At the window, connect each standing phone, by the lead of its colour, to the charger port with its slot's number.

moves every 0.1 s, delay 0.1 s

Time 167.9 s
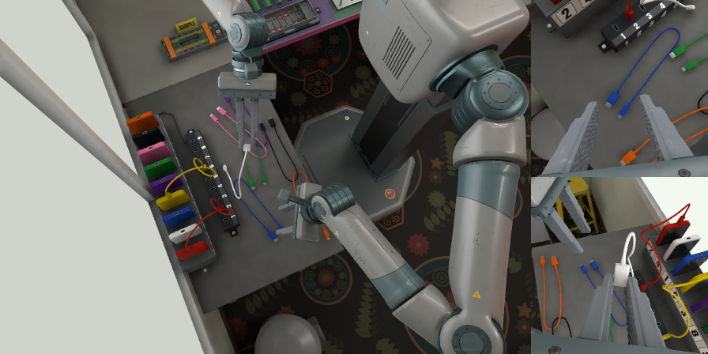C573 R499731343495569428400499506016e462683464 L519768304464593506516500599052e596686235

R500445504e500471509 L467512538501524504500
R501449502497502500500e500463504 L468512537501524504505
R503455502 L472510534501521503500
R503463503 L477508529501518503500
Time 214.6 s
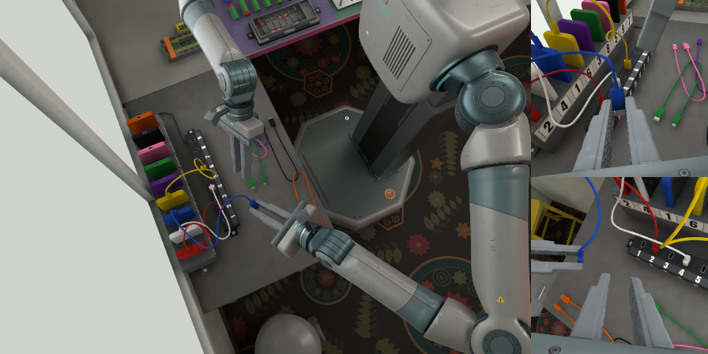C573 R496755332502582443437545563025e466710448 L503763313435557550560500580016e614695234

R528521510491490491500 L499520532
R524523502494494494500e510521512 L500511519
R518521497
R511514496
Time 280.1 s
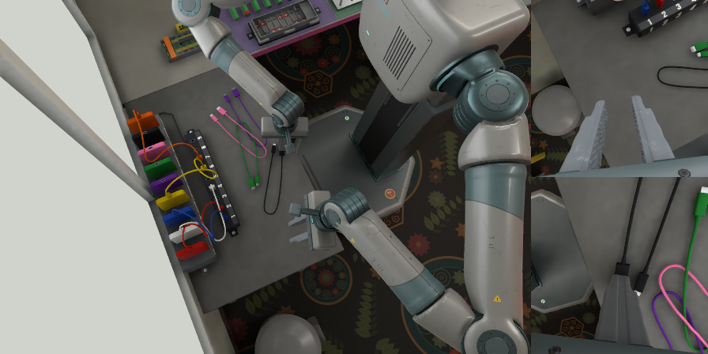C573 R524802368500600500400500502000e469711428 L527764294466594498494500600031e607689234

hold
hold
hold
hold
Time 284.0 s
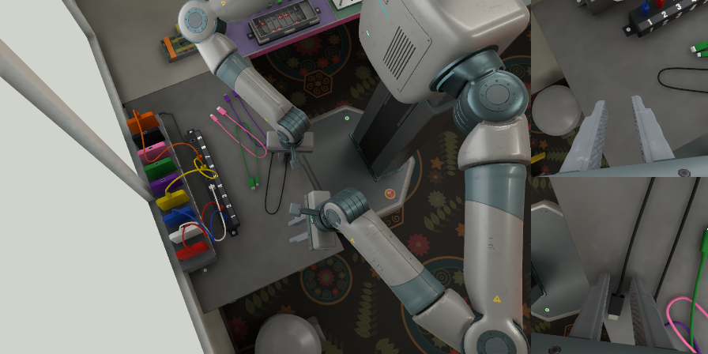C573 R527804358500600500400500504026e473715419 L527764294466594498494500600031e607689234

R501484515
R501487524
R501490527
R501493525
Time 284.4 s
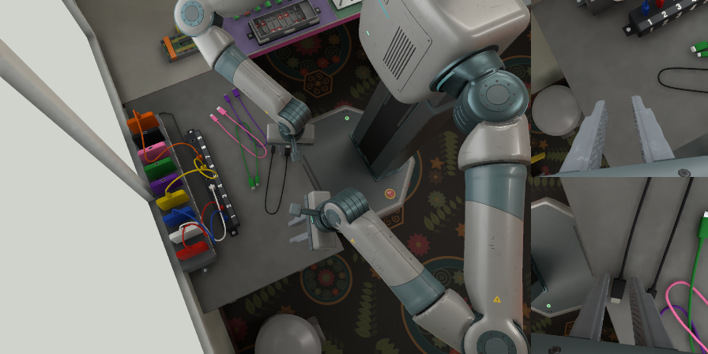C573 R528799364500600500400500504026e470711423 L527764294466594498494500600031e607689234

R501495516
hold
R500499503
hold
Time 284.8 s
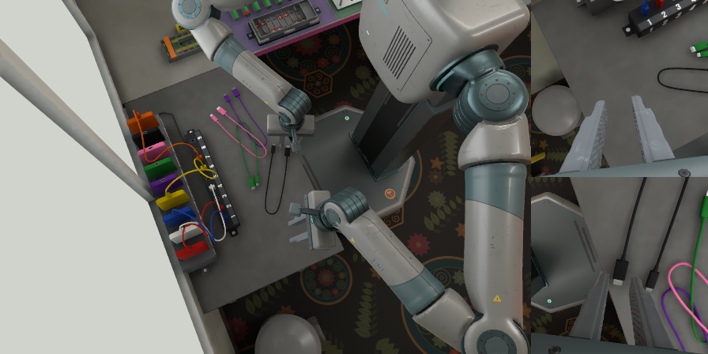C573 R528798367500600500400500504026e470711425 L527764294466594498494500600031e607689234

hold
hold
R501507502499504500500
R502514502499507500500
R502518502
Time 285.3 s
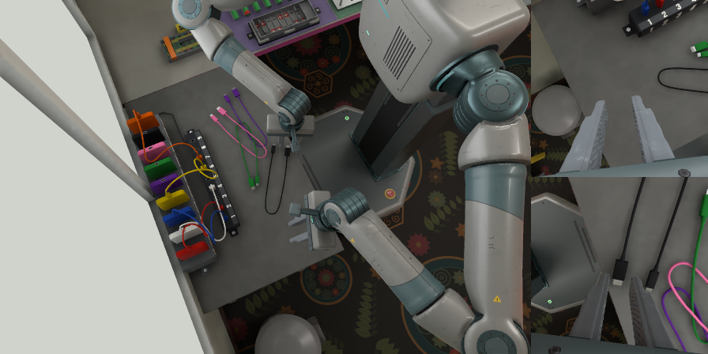C573 R528800368500600500400500507026e470713426 L527764294466594498494500600031e607689234

R501515501500504500500
R500509501
hold
hold
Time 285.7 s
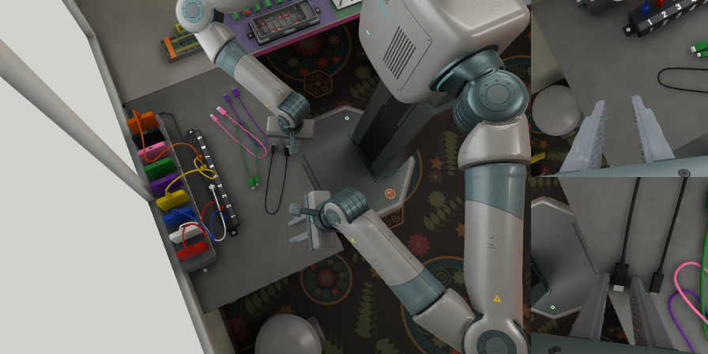C573 R528804368500600500401500511026e471716427 L527764294466594498494500600031e607689234

R501500501500500500474
hold
hold
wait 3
R501486501
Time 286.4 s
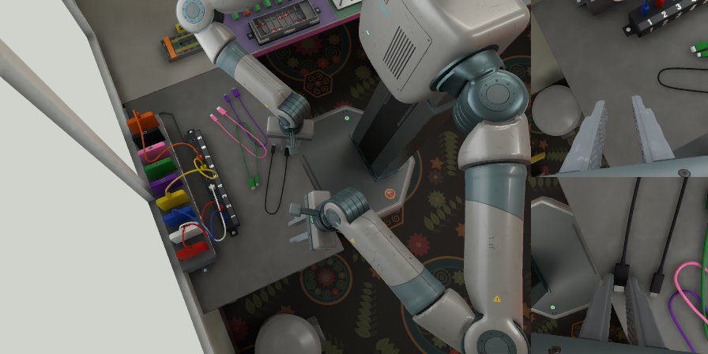C573 R528804368500600500401500511016e471716427 L527764294466594498494500600031e607689234

R500472501
R499458500498499500500e490472498
R497451500497498501500
R493447497492496501500
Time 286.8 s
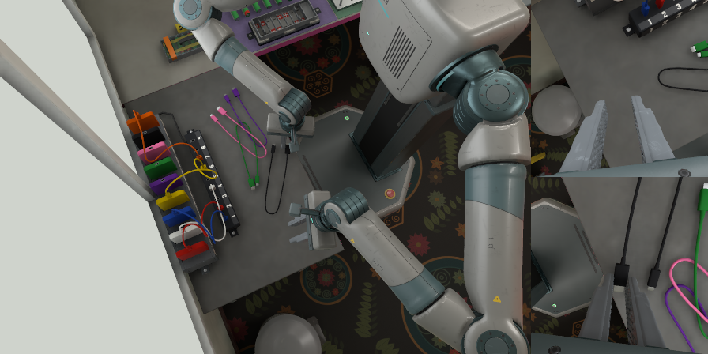C573 R528795367500600499401500510016e468709427 L527765294466594498494500600031e607689234

R488445494487494501500
R483446492482491500500
R481448490479490500500
R481450490478489499500
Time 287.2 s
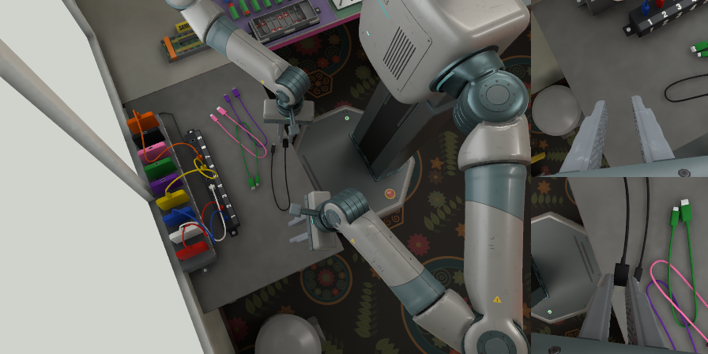C573 R524779365499599487400500504016e465700433 L527764294466594498494500600031e607689234

R481451489478489499500e491474559
R481450489477489498500e496476563
R481450489477489497500e500477564
R482450489477489496500e503479565
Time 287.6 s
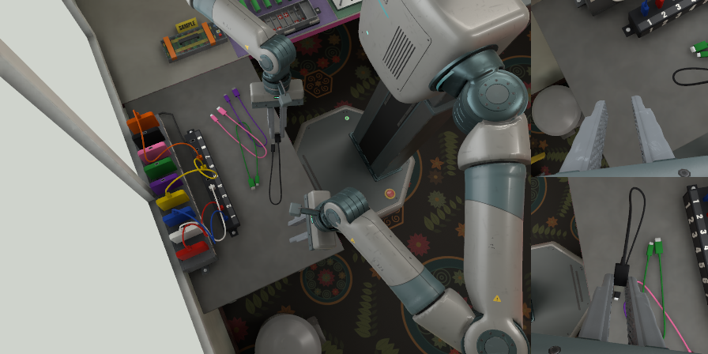C573 R517761361504591460401500490016e462689457 L527764294466594498494500600031e607689234

R482450490477489496500 L500499503500500500505
R483449490477489495500 L497502513500502501500
R483448491478490495500 L493505525500504502511
R483448491478490494500 L487509540500507503500
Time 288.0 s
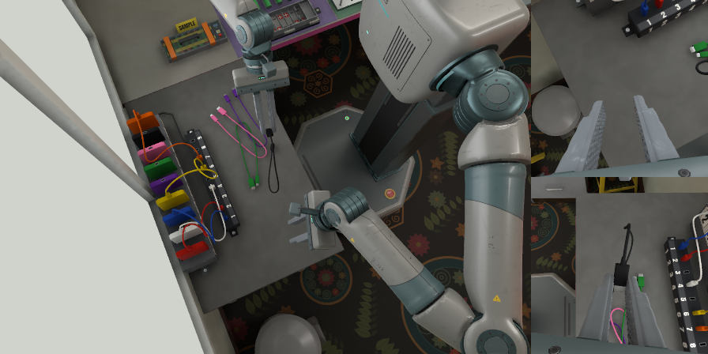C573 R512746358513580441402500478016e464684472 L527765295466594499495500600036e606689234

R483447491479490493500 L481511550500509503508
R485444492481491494500 L479513558500510504500e440525518
R488442494485493495500 L479513561500510504508
R494443497490496497500 L483514562500510504500
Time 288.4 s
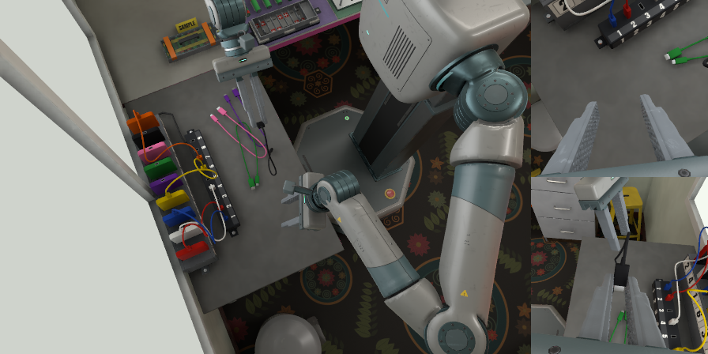C573 R505727355527561426406500466016e468678488 L521769312462593502505500600060e586698239

R498446499e503477505 L488513560500510504504
R502452500e501477503 L492510551500509504500
R503461500e501478499 L496508540501507503500
R503474500e500487499 L499504524
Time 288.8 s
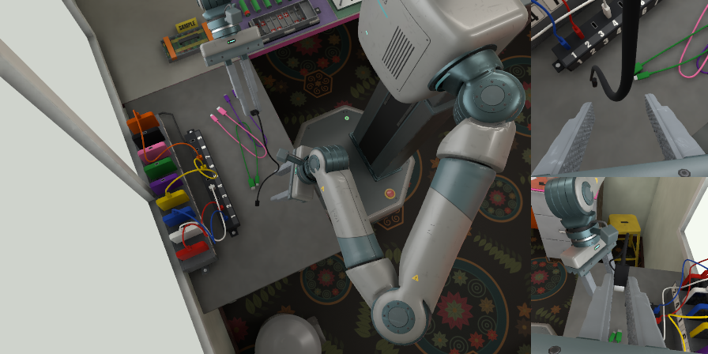C573 R504711355529556423407500464016e469672490 L517773330459591506515500599064e573706246

hold
hold
hold
hold
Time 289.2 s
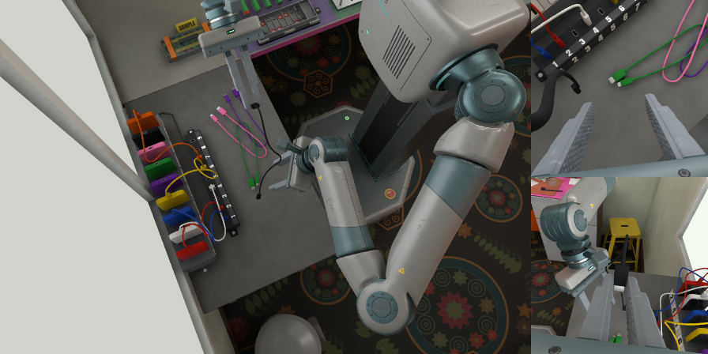C573 R504705355530556423407500464016e469668490 L517774336458591508519500598064e569709249

hold
hold
hold
L501499499
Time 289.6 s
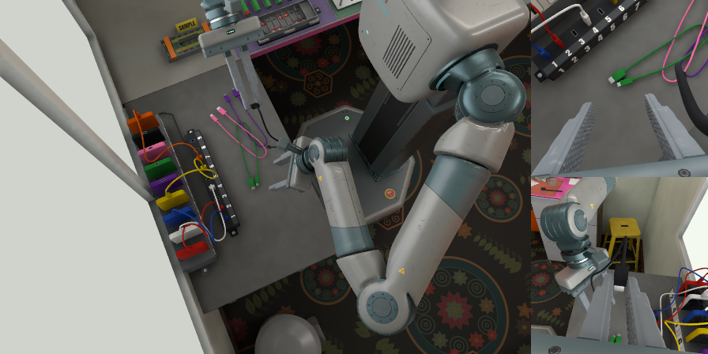C573 R504705355530556423407500464016e469668490 L516774336458591508519500598064e569709249

R502499499
hold
hold
R501499500
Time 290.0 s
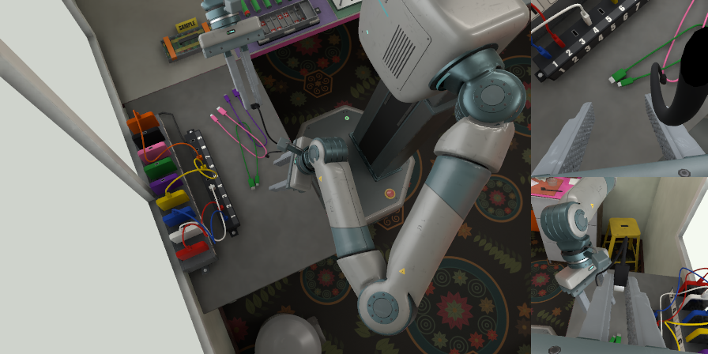C573 R504705354530556423407500464016e469668490 L516774335458591508519500598064e570708249

hold
hold
hold
hold
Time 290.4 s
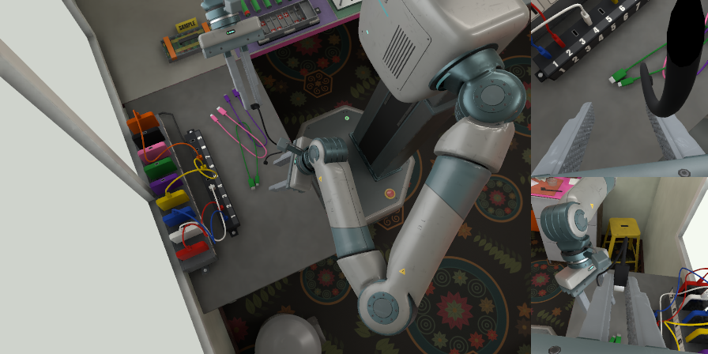C573 R504705354530556423407500464016e469668490 L516774335458591508519500598064e570708249

hold
hold
hold
hold
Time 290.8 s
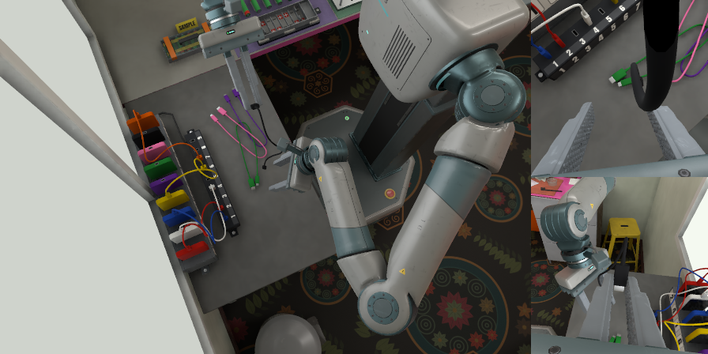C573 R504705354530556423407500464016e469668490 L516774335458591508519500598064e570708249

hold
hold
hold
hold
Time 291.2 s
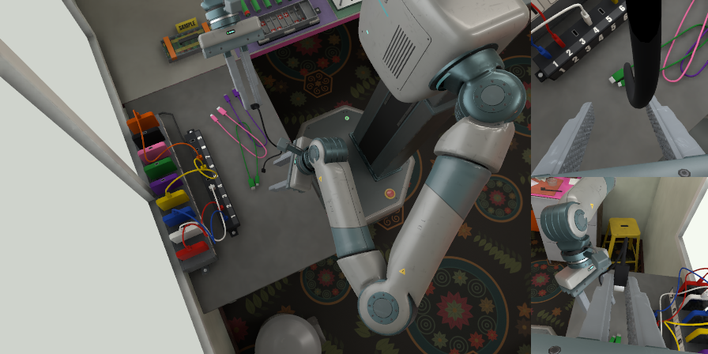C573 R504705354530556423407500464016e469668490 L516774335458591508519500598064e570708249

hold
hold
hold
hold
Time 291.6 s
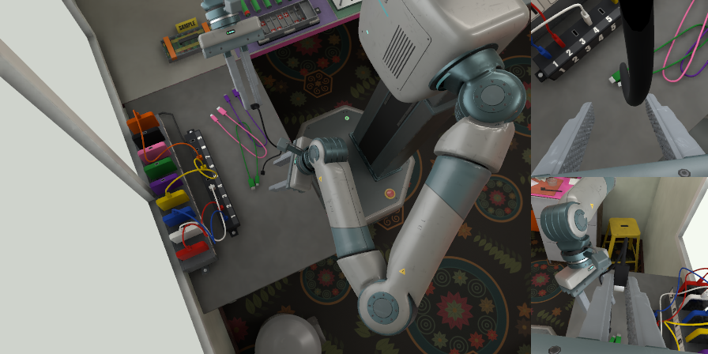C573 R504705354530556423407500464016e469668490 L516774335458591508519500598064e570708249

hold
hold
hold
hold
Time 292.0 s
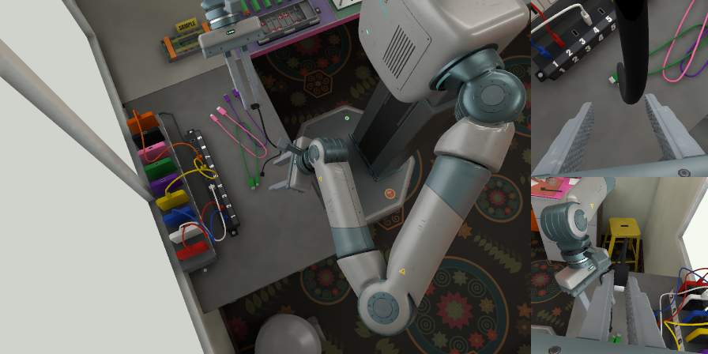C573 R504705354530556423407500464016e469668490 L516774335458591508519500598064e570708249

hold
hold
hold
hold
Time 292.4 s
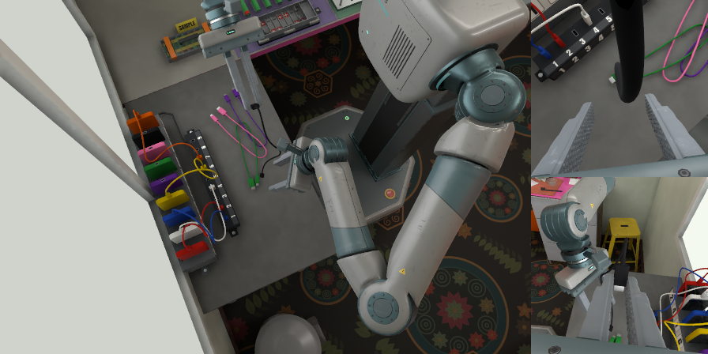C573 R504705354530556423407500464016e469668490 L516774335458591508519500598064e570708249

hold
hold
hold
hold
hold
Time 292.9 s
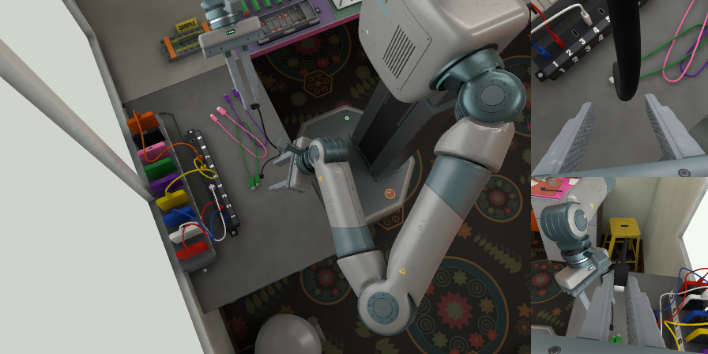C573 R504705354530556423407500464016e469668490 L516774335458591508519500598064e570708249

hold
L495509502500502504485
L489518504501504508470
L483523506501505510500
L480522506502505509491
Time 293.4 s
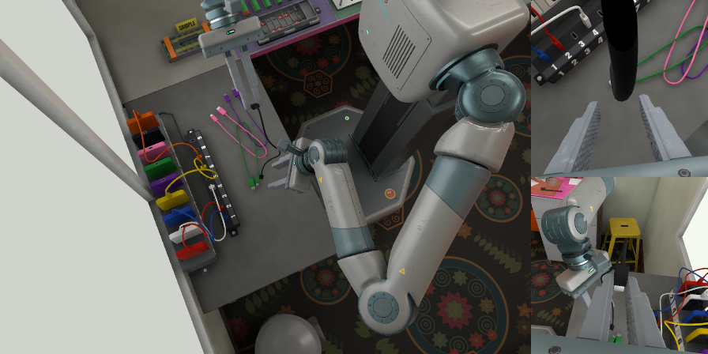C573 R504705354530556423407500464016e469668490 L515777336456589509520500598035e571711249

L480517506501503506500
L482511505
L488505504
hold
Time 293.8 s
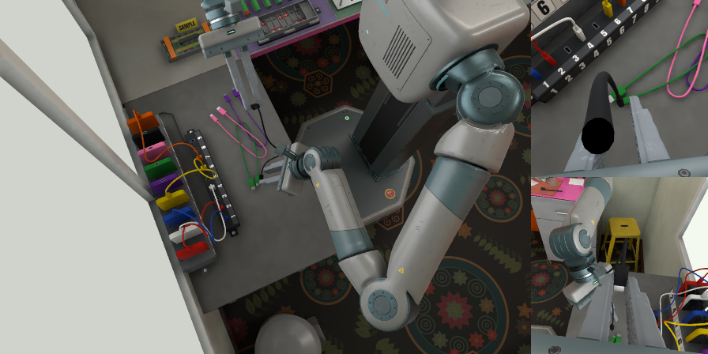C573 R504705354530556423407500464016e469668490 L507783338449585512524500597026e572716251

hold
L500499501500500501474
hold
hold
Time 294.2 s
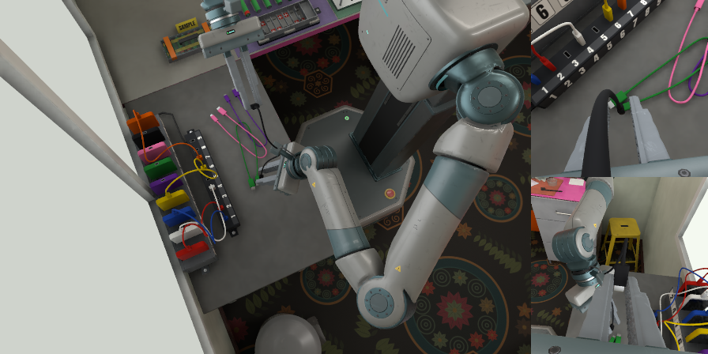C573 R504705354530556423407500464016e469668490 L506784338449585512524500597024e572716252

hold
hold
hold
R491499510500504500500 L498494506500498500500e488497504
R479500521500508500500 L493487513500496499500
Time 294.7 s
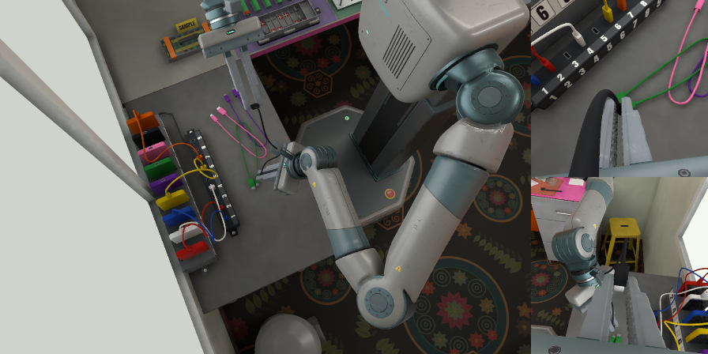C573 R504705354530556423407500464016e469668490 L506784338448585513524501597007e572717252

R465500534500514500500 L487479521500493499500
R455500544501517500500 L483474527500491499500
R449500549501519500500e533501557 L482471531500489499500
R447500550501520500500 L481469531499489499500
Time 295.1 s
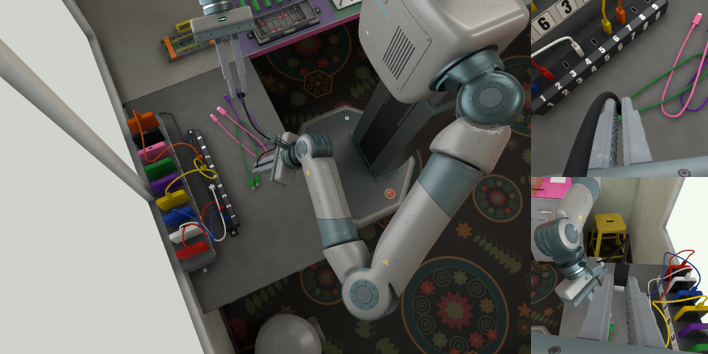C573 R494705363520556420403500476016e475669502 L503778344449585509518500598007e562716257

R447501549501520500500 L481469531499489499500e449494539
R447501549501520501500 L480470530500489499500
R446502547501517501500 L475470528500489499500
R445503546501513500500 L470471525500489499500
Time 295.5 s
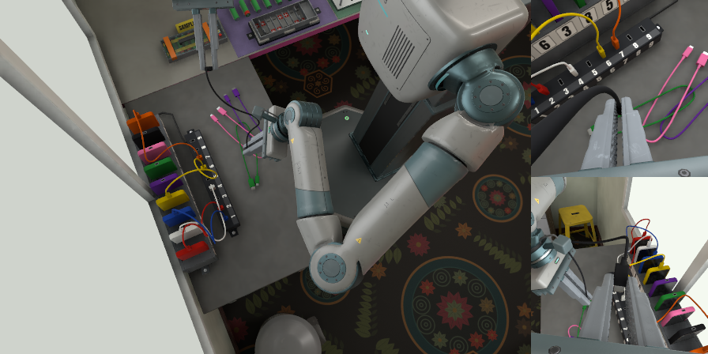C573 R474705383499557418400500502016e491671523 L495767356449586502504500600007e542715273

R444504542500508500500 L463471522500488499500
R442504540500505500500 L457471519500488499500
R442505538 L453471518501488499500e467480536
R442505537 L451472517501489499500e469478536
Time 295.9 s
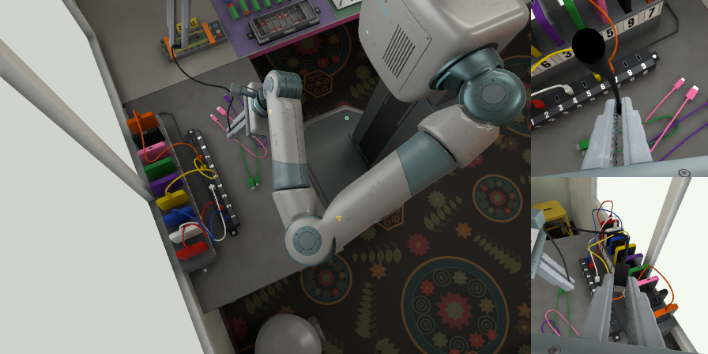C573 R455707397491557418401501511016e497673530 L482758364451587494490501599007e530710286

R442505537 L451472516501489500500e471477537
R442504536 L450472515500488500500
R443505535 L447473512500488500500
R446506531e487503489 L445476508501489499500
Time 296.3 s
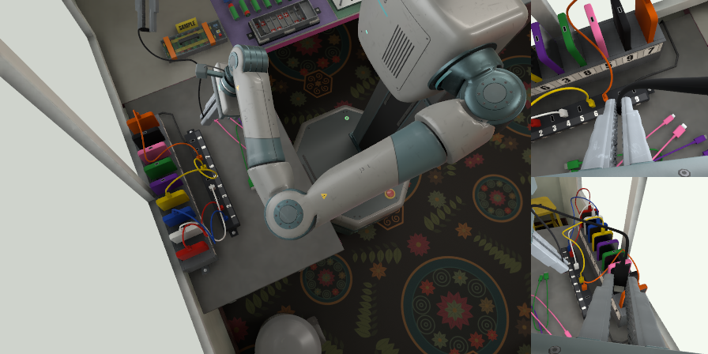C573 R435709411491557418401501511016e497675530 L465749370454588488476501597007e521702299

R456506524e487501489 L450482503501491500500
R468505516 L459487498501493500500
R479503509 L470492495500495501500
R486502505 L476494494500497501500
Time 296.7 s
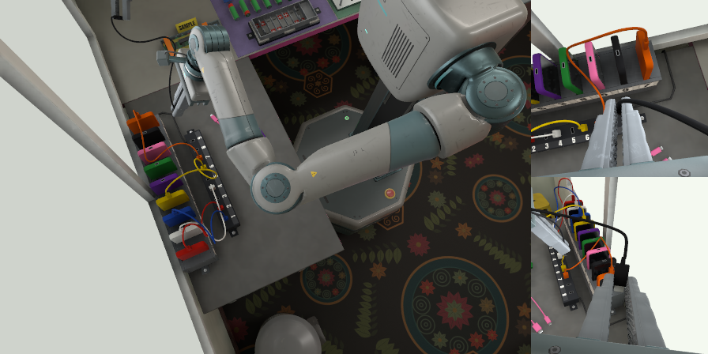C573 R421711419491557418401501511016e494675527 L450744371456589484467501594007e517698306

R485504505 L472496492500497501500
R483506506 L465498490500496500500
R482508506 L462501487
R486509504 L465503488e495494514
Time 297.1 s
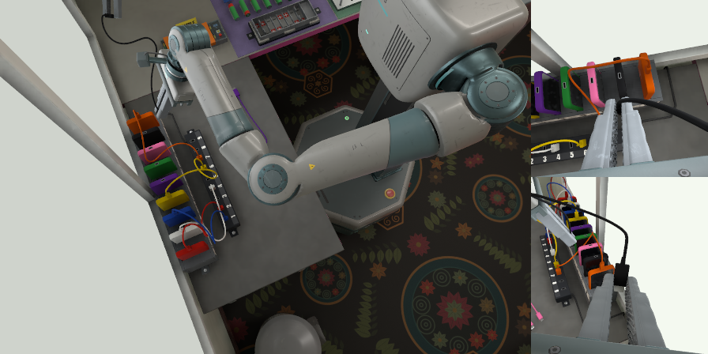C573 R416713421491557418401500512016e492676525 L440743369457589482463500593007e515696311

R491508503 L470504487500499501500e496495511
R495506501 L477504488e497496509
R498504500 L486502492
L493501496
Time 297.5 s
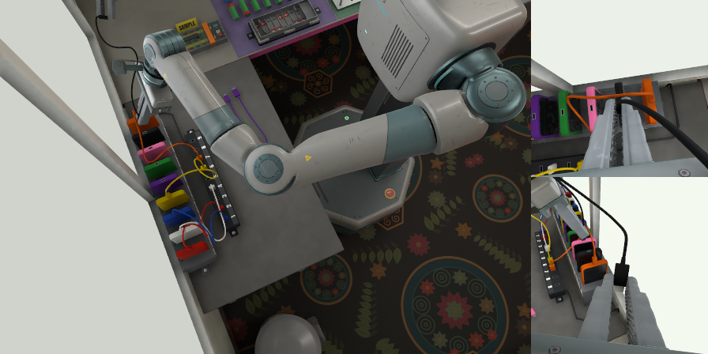C573 R411716422491557418401500512016e490677523 L429744366458589482461501592007e514694314

hold
hold
L502499499
hold
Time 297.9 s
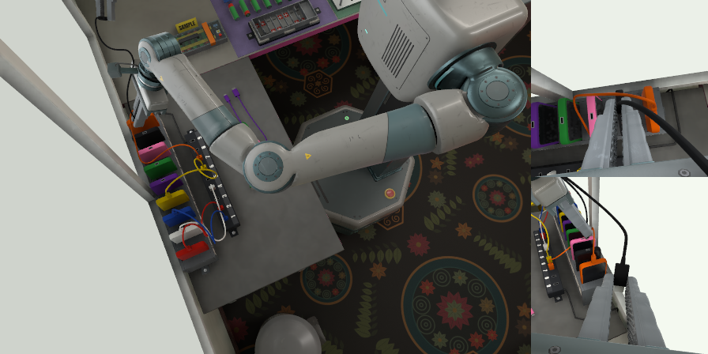C573 R411717422490557418401500512016e490677523 L426745365457589481461500592007e514694315

hold
hold
R502497499 L502498499
hold
hold
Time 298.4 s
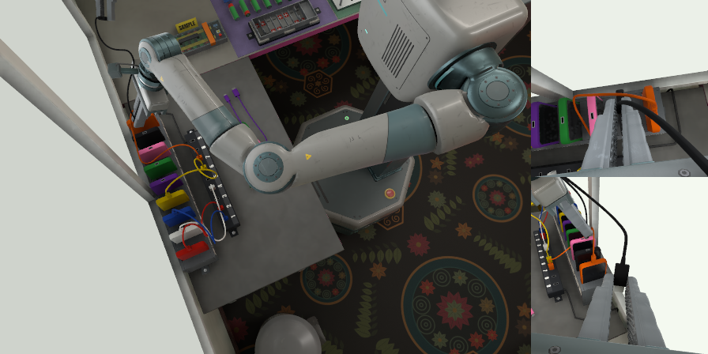C573 R411717422490557418401500512016e490677523 L427745364457589482461500592007e514694315

hold
L502499499
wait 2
L501507499
L501515499501500500500
L501522499
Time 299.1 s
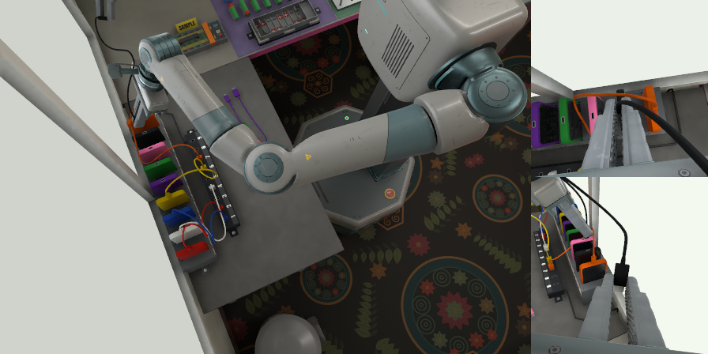C573 R411717422490557418401500512016e490677523 L427746364457589482461500592007e514695315

L500524499
L501520499
L501515499
L502510500
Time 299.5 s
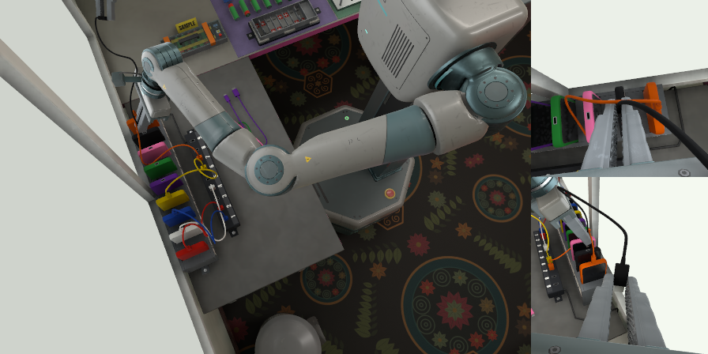C573 R411717422490557419401500512016e490677523 L426754364457589482461500592007e515699315

L502509499
L501508499500499499500
L501509499
L501512499
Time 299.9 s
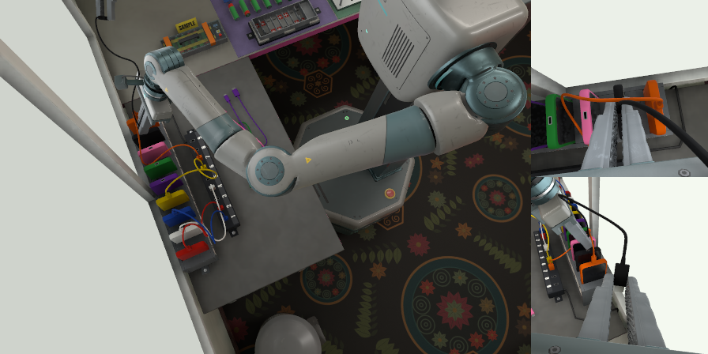C573 R411716422490557418401500512016e490677523 L426756364457589482461500592007e515701316

R501499499 L502513499
L502511499
hold
hold
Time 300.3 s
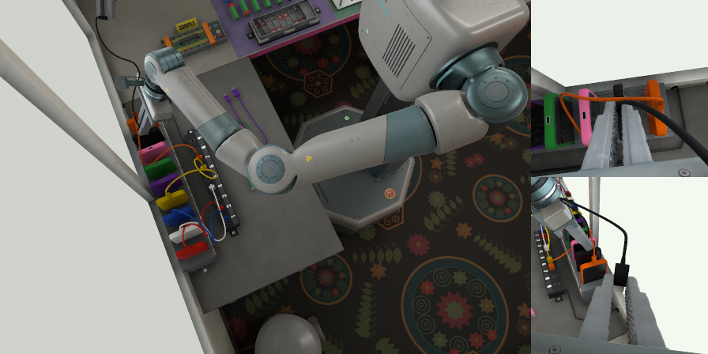C573 R411716422490557418401500512016e490677523 L426757364457588481460500592007e515701316

hold
L502505499
L502500499
L502497499
L502495499
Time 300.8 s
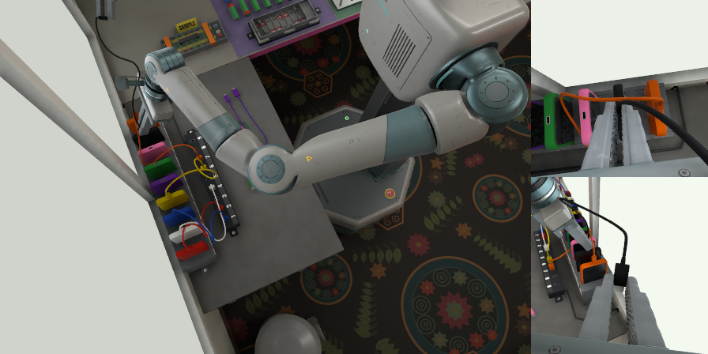C573 R411717422490557418401500512016e490677523 L426757364457588481460500592007e515701316

L502494499
hold
hold
L502497500
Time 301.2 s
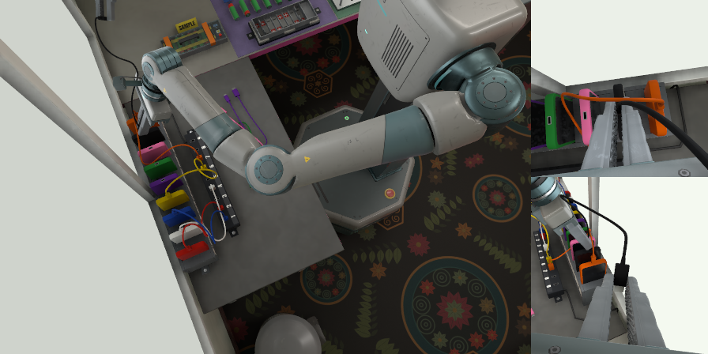C573 R411717422490557419401500512016e490677523 L426756364459589482460500592007e515701316

hold
hold
L502501500e500498501
L502504500
hold
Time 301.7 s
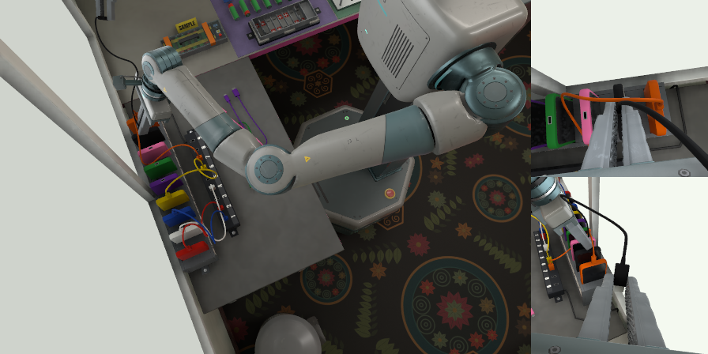C573 R411717422490557418401500512016e490677523 L426757364458589482460500592007e515700316

L502502499500500501512
hold
hold
hold
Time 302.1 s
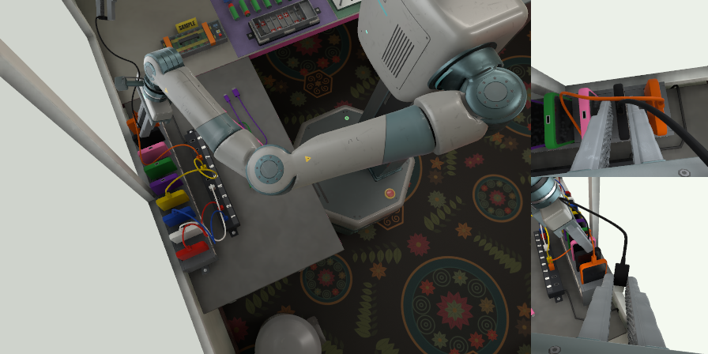C573 R411716422490557418401500512016e490677523 L426758364458589482460500592019e515700316

R504500499 L502497500
R513507497 L507489502
R525515494 L514480506500500500503
R539526490 L529476512
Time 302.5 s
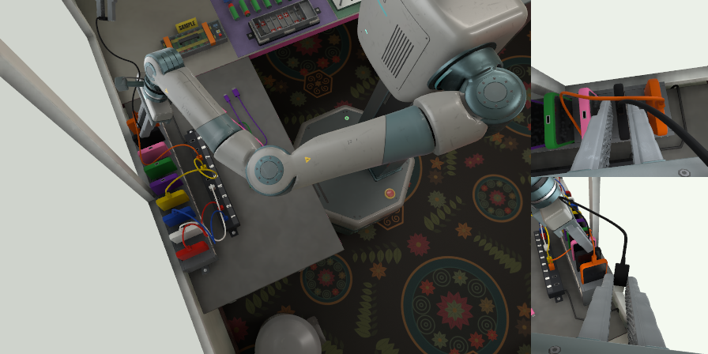C573 R413718422490557419401500512016e491678524 L427756364458589482460500592020e515700315

R550533488 L543478518500501500503
R556537487 L556484523501502500500e505503486
R558539486 L561489524503503500500e507508484
R558540485 L561496519508506500500e513515474
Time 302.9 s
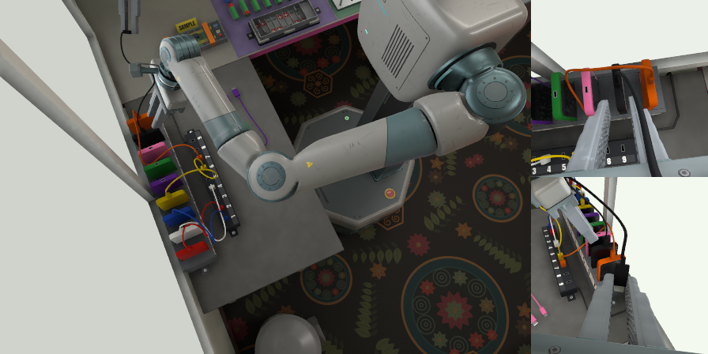C573 R426727418490557419401500512016e497680529 L438750369457589483461499592025e516700311

R558539483499499500500 L558501513512510501500e521524463
R556539479 L551505505515513502500e528527454
R554539473 L545508501517515502500
R550539466500500500500e488508489 L540509499518516501500
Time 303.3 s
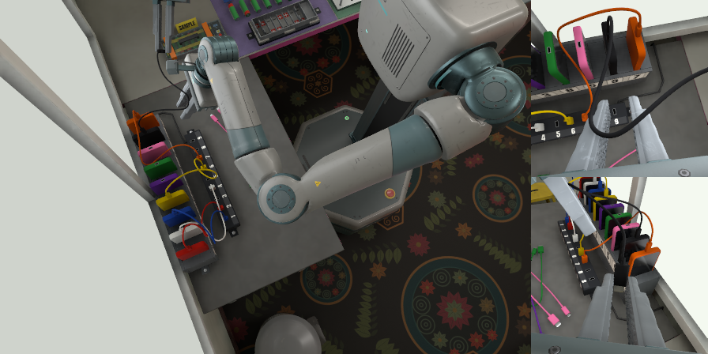C573 R446743411490556418401500512016e501682533 L459750374454589500472486595025e525708296

R546538463e480508481 L537509499519515501500
R539532465e477504479 L533507499517513501500
R534526470e479507479 L529506498514511501500
R530522473e484514483 L526504499512510501500
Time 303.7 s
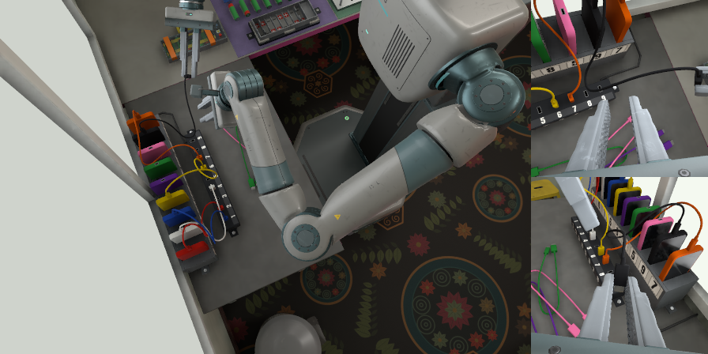C573 R459754401490556418401500512016e497684529 L469752374455586522487469594025e534715284

R529522474e489527484 L525504499512510501500
R529522474e493536485 L525505500512510500500
R528523473499500500500e496542485 L526506499512509500500
R527522474e498542485 L526509502513509500500
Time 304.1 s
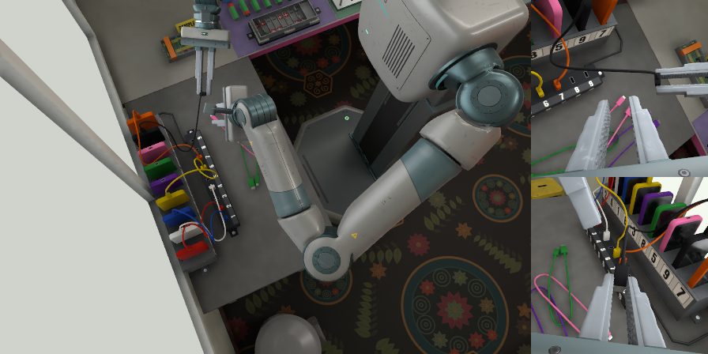C573 R470763391491557418401500511016e492695523 L479754373459581541499454589025e548723273

R524520476 L527516506513509500500
R519515482 L523521511510508500500
L515523515506505500500
R506503496 L508519514
